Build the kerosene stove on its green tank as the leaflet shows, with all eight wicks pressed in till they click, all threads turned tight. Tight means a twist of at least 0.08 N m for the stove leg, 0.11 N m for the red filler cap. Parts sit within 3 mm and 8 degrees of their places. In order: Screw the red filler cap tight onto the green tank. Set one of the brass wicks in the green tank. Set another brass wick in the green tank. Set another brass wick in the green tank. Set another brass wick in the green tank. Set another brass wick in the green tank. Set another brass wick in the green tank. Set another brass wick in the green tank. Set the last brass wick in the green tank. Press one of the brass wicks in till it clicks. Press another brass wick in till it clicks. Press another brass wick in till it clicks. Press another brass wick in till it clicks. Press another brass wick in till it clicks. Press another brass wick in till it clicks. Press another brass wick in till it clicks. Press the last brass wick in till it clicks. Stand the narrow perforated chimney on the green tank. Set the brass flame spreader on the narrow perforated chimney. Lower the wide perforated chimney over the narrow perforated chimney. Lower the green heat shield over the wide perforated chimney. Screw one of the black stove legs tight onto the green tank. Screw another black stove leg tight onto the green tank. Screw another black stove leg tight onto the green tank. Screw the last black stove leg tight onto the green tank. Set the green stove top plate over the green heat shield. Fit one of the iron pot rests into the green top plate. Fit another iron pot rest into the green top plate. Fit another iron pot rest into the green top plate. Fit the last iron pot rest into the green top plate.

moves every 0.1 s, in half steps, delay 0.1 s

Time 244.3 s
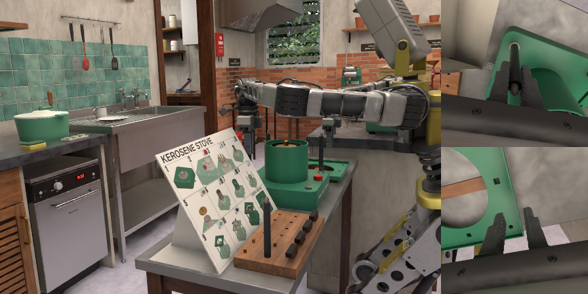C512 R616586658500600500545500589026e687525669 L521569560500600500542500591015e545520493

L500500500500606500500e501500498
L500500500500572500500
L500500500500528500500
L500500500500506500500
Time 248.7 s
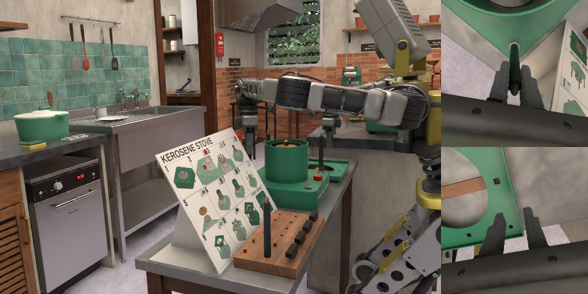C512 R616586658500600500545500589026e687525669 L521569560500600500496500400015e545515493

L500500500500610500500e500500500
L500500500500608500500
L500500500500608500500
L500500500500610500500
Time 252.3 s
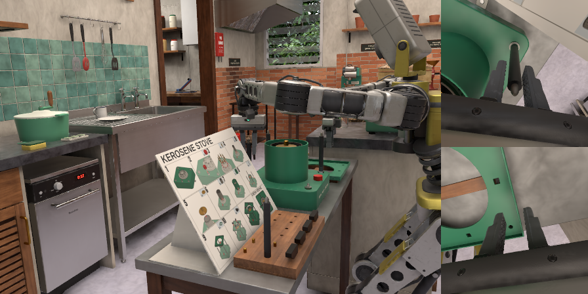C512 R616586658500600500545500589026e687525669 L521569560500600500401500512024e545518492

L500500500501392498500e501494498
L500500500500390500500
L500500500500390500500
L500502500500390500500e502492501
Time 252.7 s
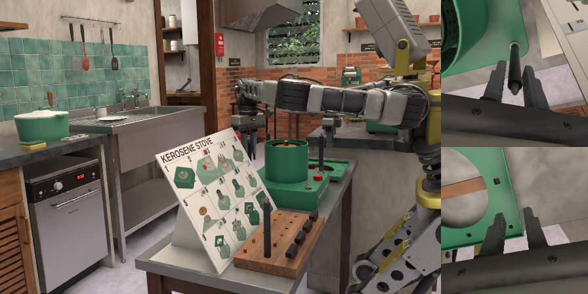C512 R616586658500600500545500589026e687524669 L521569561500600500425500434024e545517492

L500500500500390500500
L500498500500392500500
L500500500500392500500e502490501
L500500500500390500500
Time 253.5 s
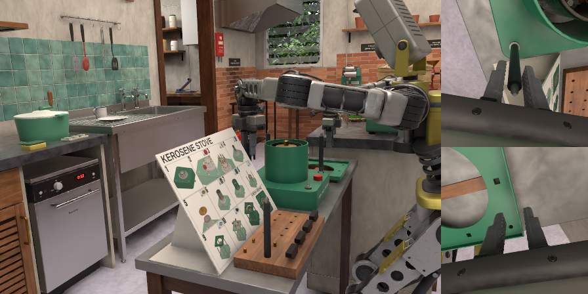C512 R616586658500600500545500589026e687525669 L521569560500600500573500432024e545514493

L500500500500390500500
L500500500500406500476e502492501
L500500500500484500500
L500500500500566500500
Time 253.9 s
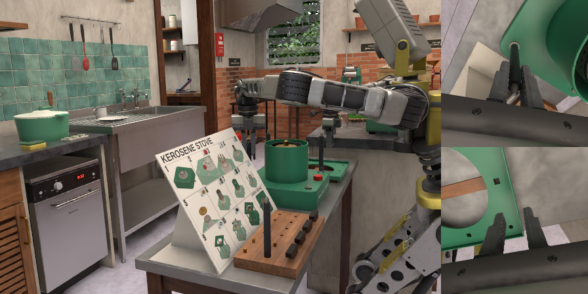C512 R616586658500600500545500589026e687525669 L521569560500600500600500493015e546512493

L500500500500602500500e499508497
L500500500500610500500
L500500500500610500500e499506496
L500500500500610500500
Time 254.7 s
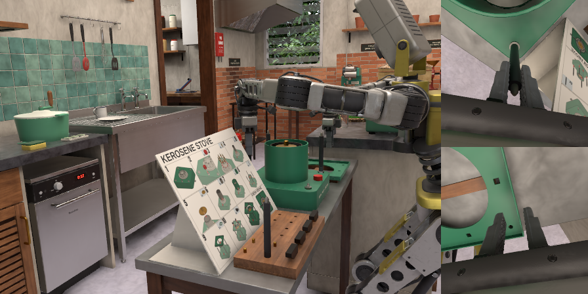C512 R616586658500600500545500589026e687525669 L521569560500600500492500400015e545515493

L500500500501608498500e498508499
L500500500500608500500
L500500500500610500500
L500500500500610500500e499502502
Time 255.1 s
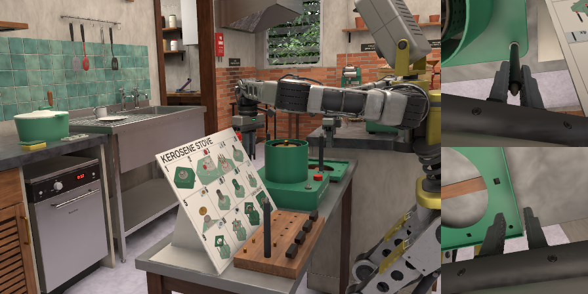C512 R616586658500600500545500589026e687524669 L521569560500600500421500439015e545517492

L500500500500610500500
L500500500500610500500
L500500500500610500500e499502502
L500500500500610500500
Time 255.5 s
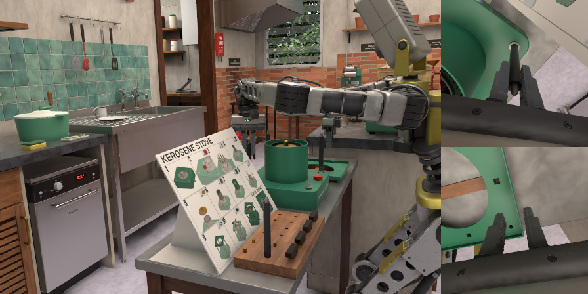C512 R616586658500600500545500589026e687524669 L521569560500600500402500518015e545518492

L500500500500610500500
L500500500500610500500
L500500500500610500500e500500500
L500500500500610500500
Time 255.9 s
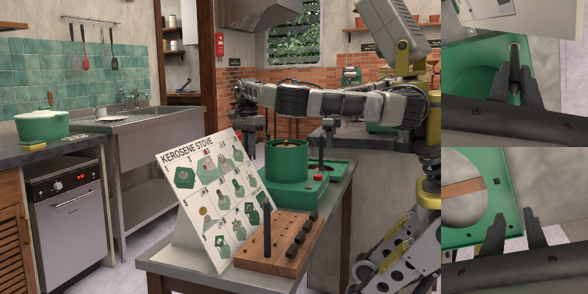C512 R616586658500600500545500589026e687525669 L521569560500600500447500585015e545520492

L500500500500610500500
L500500500500610500500
L500500500500608500500e500502500
L500500500500608500500
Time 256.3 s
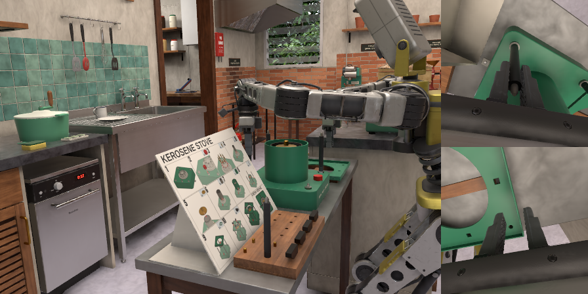C512 R616586658500600500545500589026e687524669 L521569560500600500528500596015e544521493

L500500500500610500500
L500500500500602500500e500500500
L500500500500564500500
hold
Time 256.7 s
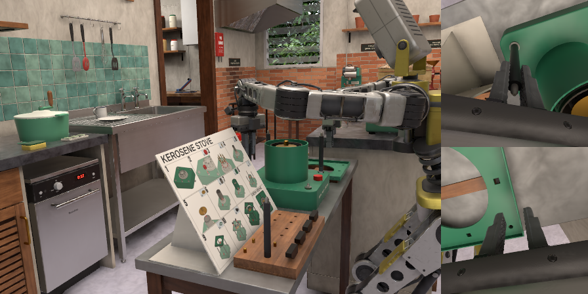C512 R616586658500600500545500589026e687524669 L521569560500600500583500555015e544521493

L500500500500504500500
hold
hold
L500500500500452500510
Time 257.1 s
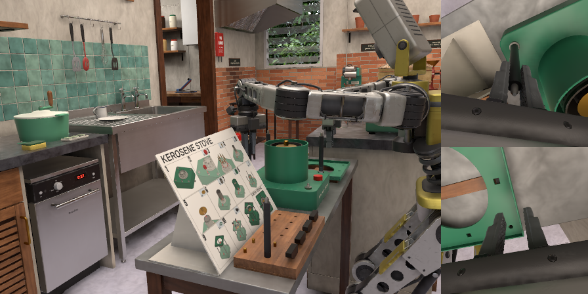C512 R616586658500600500545500589026e687524669 L521569560500600500589500546015e544521493

L500500500500406500509
L500500500500392500500e501494496
L500500500500390500500
L500500500500390500500
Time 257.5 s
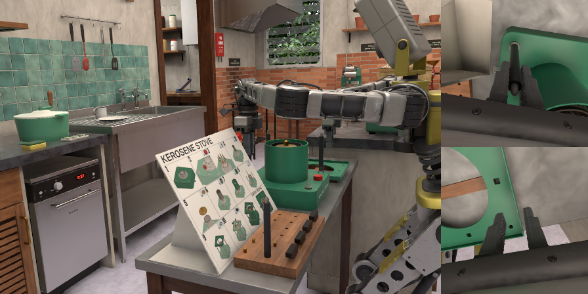C512 R616586658500600500545500589026e687524669 L521569560500600500542500591015e544521493

L500500500500390500500e500496500
L500500500500390500500
L500500500500390500500e501490503
L500502500500390500500
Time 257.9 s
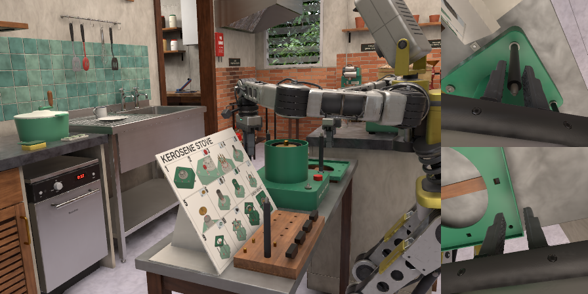C512 R616586658500600500545500589026e687524669 L521569560500600500470500595024e545520492

L500498500500392500500
L502498501500392500500
L500502500500390500500e499494502
L500502500500390500500
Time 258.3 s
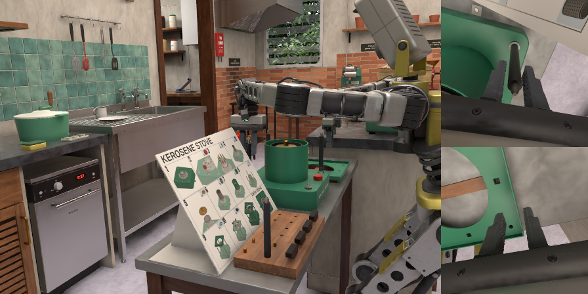C512 R616586658500600500545500589026e687525669 L521569560500600500405500532024e545519492

L500500500500390500500e502490501
L500500500500390500500
L500498500500390500500
L500500500501390498500e502490501
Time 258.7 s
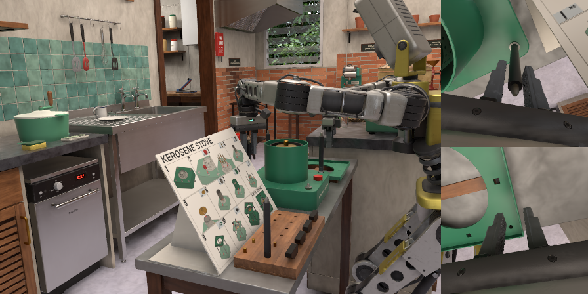C512 R616586658500600500545500589026e687525669 L521569561500600500413500451024e545517492

L500500500501390498500
L500498500500390500500
L500500500500390500500
L500500500500392500500
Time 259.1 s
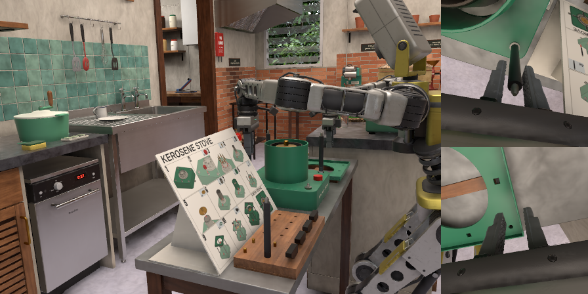C512 R616586658500600500545500589026e687525669 L521569560500600500468500405024e545516493

L500500500500390500500e502488501
L500500500500390500500
L500500500500390500500
L500500500500390500500
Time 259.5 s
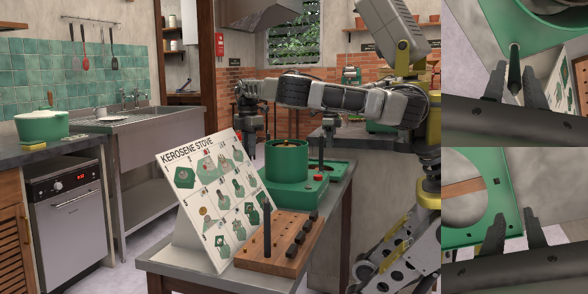C512 R616586658500600500545500589026e687525669 L521569561500600500557500418024e546514493

L500500500500390500500e502490501
L500500500500392500500
L500500500500406500476
L500500500500482500500
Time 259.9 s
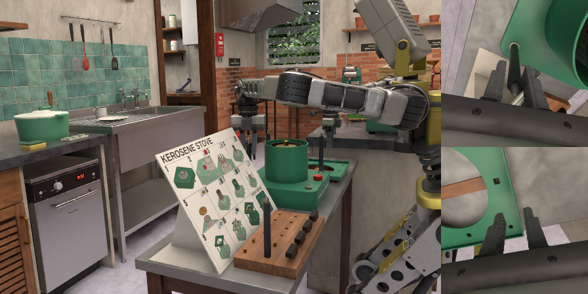C512 R616586658500600500545500589026e687524669 L521569560500600500599500486024e546513493

L500500500500566500500e500500500
L500500500500604500500
L500500500500610500500
L500500500500610500500e499508497
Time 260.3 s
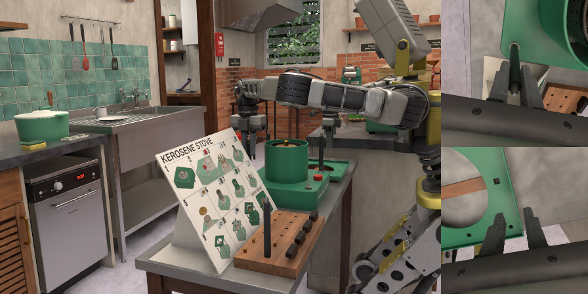C512 R616586658500600500545500589026e687524669 L521569560500600500582500443015e546513493

L500500500500610500500
L500500500500610500500
L500500500500608500500e500504500
L500500500500608500500
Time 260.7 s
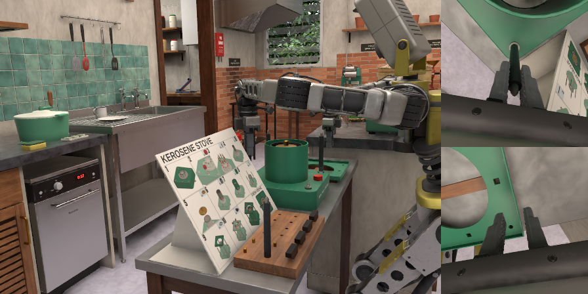C512 R616586658500600500545500589026e687524669 L521569560500600500523500403015e545516493

L500500500500610500500
L500500500500610500500e499506497
L500500500500610500500
L500500500500610500500
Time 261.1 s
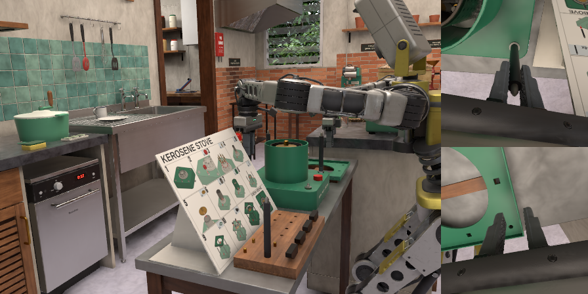C512 R616586658500600500545500589026e687524669 L521569560500600500436500423015e545517492

L500500500500610500500e500502500
L500500500500610500500
L500500500500610500500
L500500500500610500500e499502502
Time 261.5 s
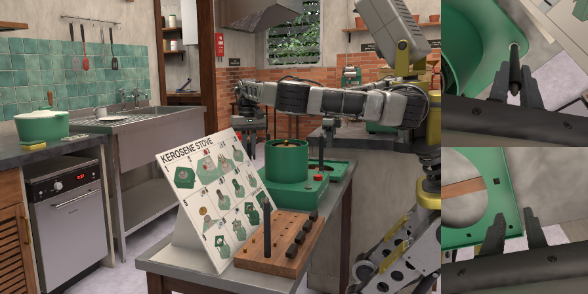C512 R616586658500600500545500589026e687525669 L521569560500600500400500497015e545518492

L500500500500610500500
L502500501500610500500
L500500500500610500500
L500500500500610500500e500500500
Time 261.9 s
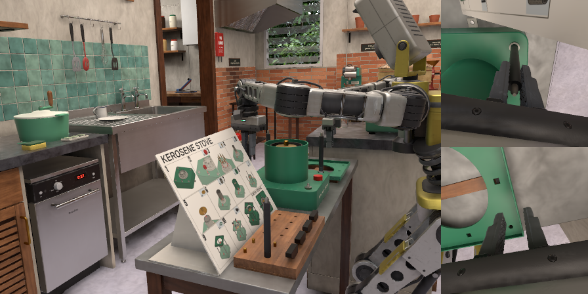C512 R616586658500600500545500589026e687525669 L521569560500600500424500564015e545519492

L500500500500608500500
L500500500500608500500
L500500500500610500500
L502500501500612500500e500500500
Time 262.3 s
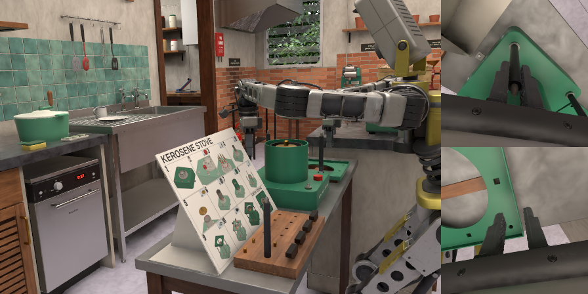C512 R616586658500600500545500589026e687525669 L521569560500600500506500600015e545520492

L502500501500612500500
L500500500500612500500
L500500500500604500500
L499500502500564500500e501500498
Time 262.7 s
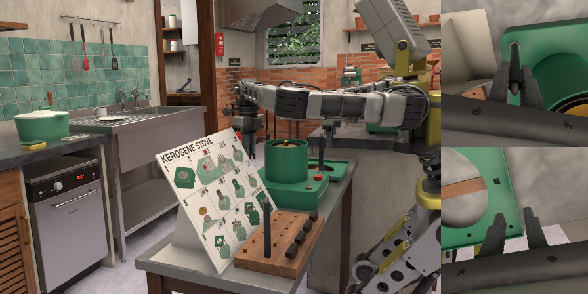C512 R616586658500600500545500589026e687525669 L521569560500600500571500570016e544521493

L500500500500524500500
hold
hold
L500500500500502500510
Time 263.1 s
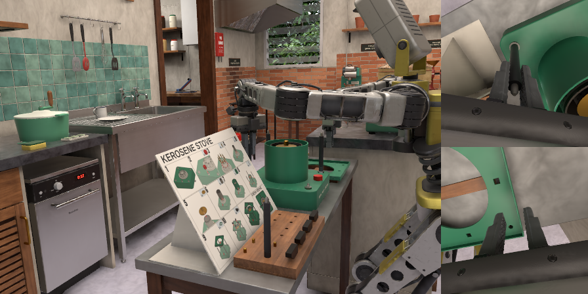C512 R616586658500600500545500589026e687524669 L521569560500600500588500547015e544521492

L500500500500502500509
L500500500500500500500
hold
L500496500
L500478500
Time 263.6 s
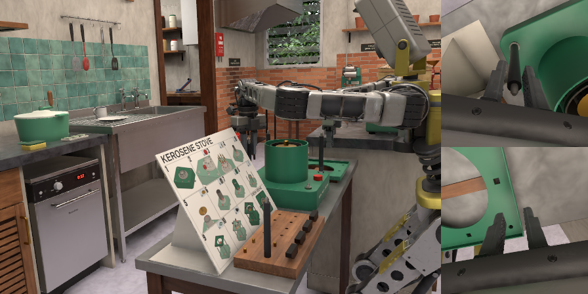C512 R616586658500600500545500589026e687524669 L521569560500600500588500547024e544521492

L500456500
L500440500
L501436496500498500500
L500444477500486500500e507468486
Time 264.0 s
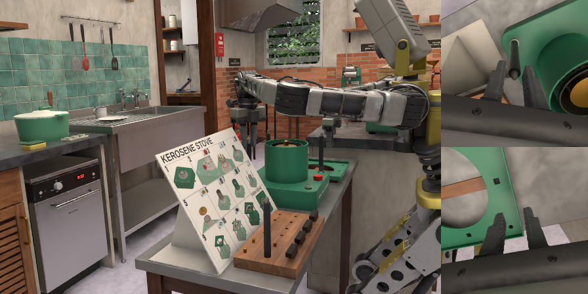C512 R616586658500600500545500589026e687524669 L521561560500600500588500547024e545518493

L502458454500474500508
L500476434500466500500
L500490422500464500500
L502500418500464500500
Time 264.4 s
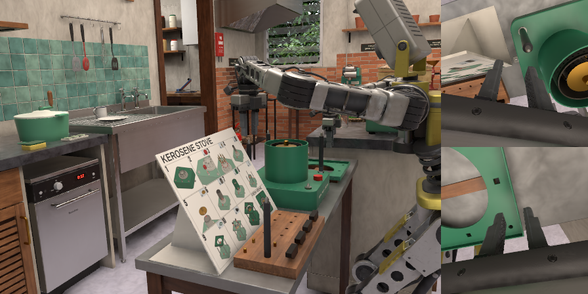C512 R616586658500600500545500589026e687525669 L521551551500600500579500561032e547513486

L502504418500464500500
L501508420499464497500
L501510420499464497500
L501510420500464500500e530508434
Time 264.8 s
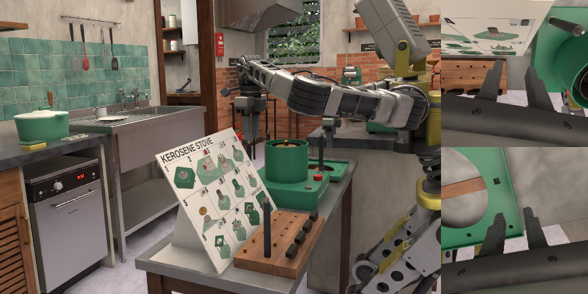C512 R616586658500600500545500589026e687525669 L521552533500600500559500581032e551516470

L502510418500464500500e534506436
L502510418498464499500
L499510419498464499500
L501510420500464500500
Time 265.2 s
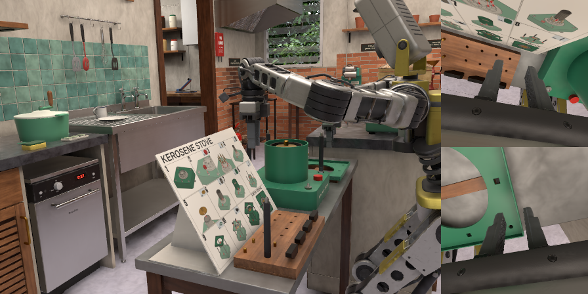C512 R616586658500600500545500589026e687524669 L522554515500600500534500594032e558518455

L501510420500464500500
L501512420500462500500
L501512420498464499500
L501510420498464499500
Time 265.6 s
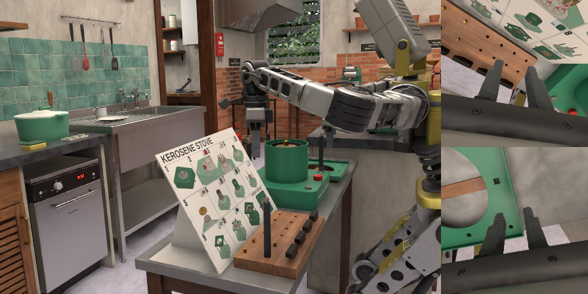C512 R616586658500600500545500589026e687524669 L522557497500600500506500600032e567522444

L501510420500464500500
L502510418500464500500
L502512418500464500500
L501512420500464500500
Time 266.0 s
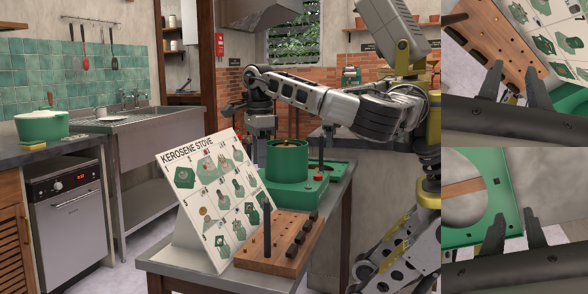C512 R616586658500600500545500589026e687524669 L522559481500600500482500598032e576526436

L501512420500464500500
L501516420498464499500
L500518422498464499500
L500522430500466500500
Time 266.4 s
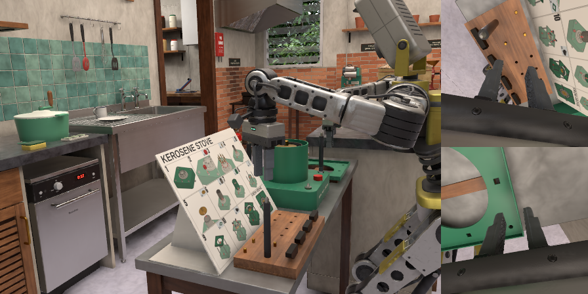C512 R616586658500600500545500589026e687524669 L522562463500600501455500589032e585528431

L500532441499470502500e525512490
L502552465498482499500e522512493
L500566489e515508495
L498562499e510504497
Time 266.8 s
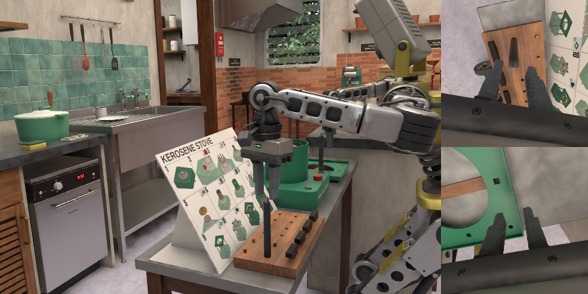C512 R616586658500600500545500589026e687525669 L523570448500600500434500575032e590530428

L500550500
L500528500
hold
hold
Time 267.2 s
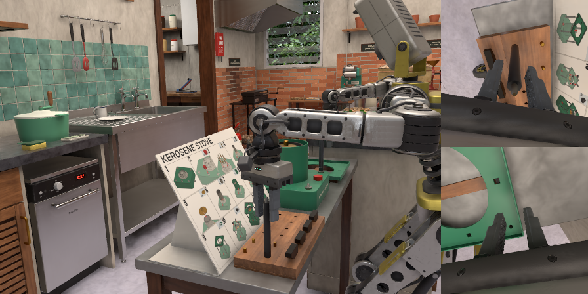C512 R616586658500600500545500589026e687525669 L522581448501600500434501575032e591531428

hold
hold
L500500500500500500468
hold
hold
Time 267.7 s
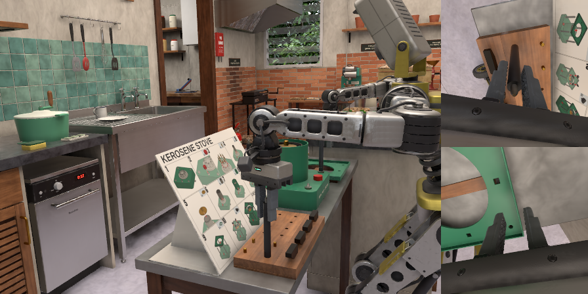C512 R616586658500600500545500589026e687525669 L522581448501600500434501575015e591531428

hold
L500496500
L500484500
L502470505499498502500
L511466523499486502500
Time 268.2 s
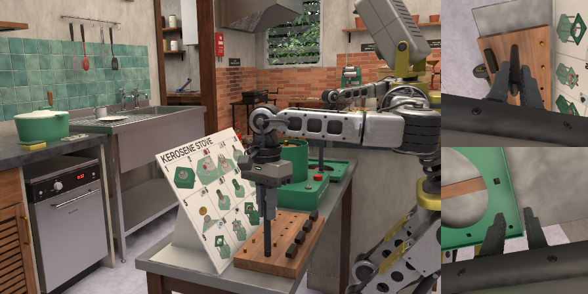C512 R616586658500600500545500589026e687525669 L522579448501600500434501575015e591531428

L521468543500472500500
L527474556501466498500
L529480561503464499500
L530484564502464501500
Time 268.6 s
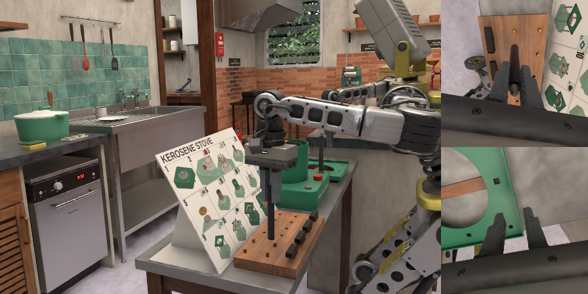C512 R616586658500600500545500589026e687525669 L526573456500600499422500563015e591530428

L530486564500462500500
L531488566501462498500
L532488565501464498500
L530488564500464500500
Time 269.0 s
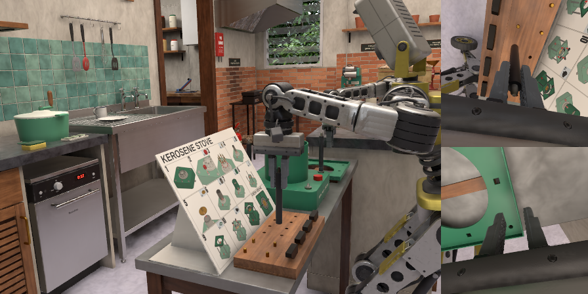C512 R616586658500600500545500589026e687525669 L533569471500600500408500538015e590530429

L530488564500462500500
L532488565501462498500
L532490565501464498500
L530490566502464501500
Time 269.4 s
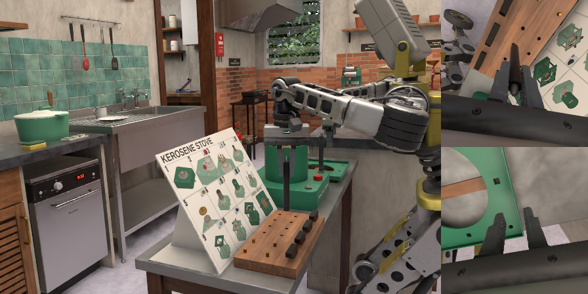C512 R616586658500600500545500589026e687525669 L540567485500600499401500511015e585529431

L530490566502462501500e465486521
L530488564500462500500e463480525
Re501492498 L530488564500464500500e460478528
L530490564501464498500e458480534
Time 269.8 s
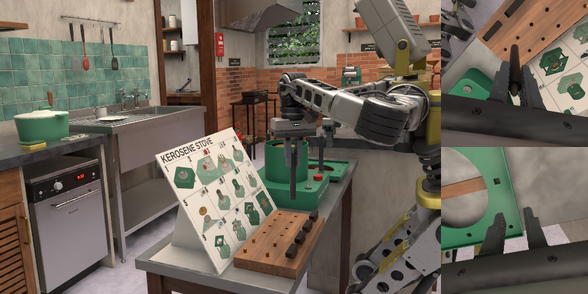C512 R616586658500600500545500589026e687524669 L547564499500600500401500483015e577526436

L532490565501462498500
L532488565500462500500
L531488566502462501500
L530492566502462501500
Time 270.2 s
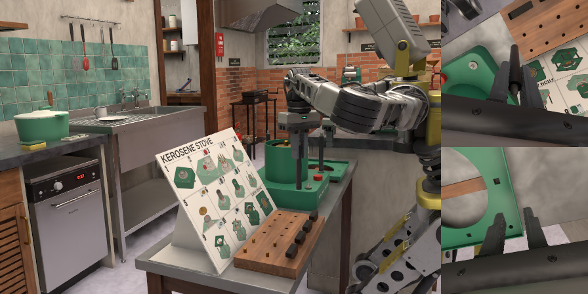C512 R616586658500600500545500589026e687524669 L554562514500600499410500457015e567521444

L530492564500464500500
L530494564501464498500
L530496564501464498500
L529502561500464500500e470472561
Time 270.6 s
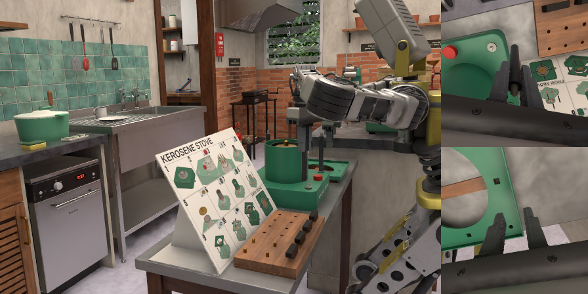C512 R616586658500600500545500589026e687524669 L560560526500600499423499436015e557516457

L524510553502468501500
L515516531502482501500
L506516508500486500500
L501510498500454500500
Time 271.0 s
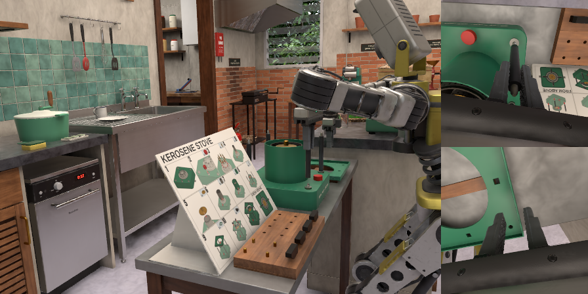C512 R616586658500600500545500589026e687524669 L566562539500600500441500419015e552512468

L498502499500418500500
L498500499500400500500
L500500500502396501500e505488498
L500500500502396501500
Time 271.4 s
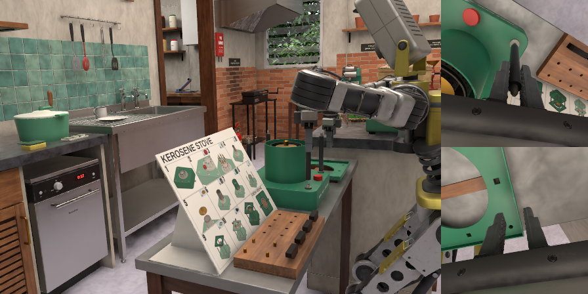C512 R616586658500600500545500589026e687524669 L566564539500600499490499400015e552512468

L500498500500398500500
L500498500500396500500e504484499
L500500500500404500500
L500500500500440500500
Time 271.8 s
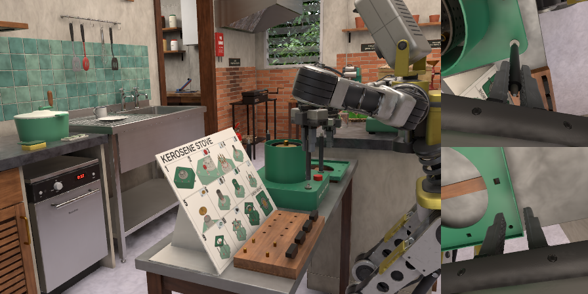C512 R616586658500600500545500589026e687524669 L566564539500600500556500417015e553509468

hold
hold
L500500500500500500500
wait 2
L500508500
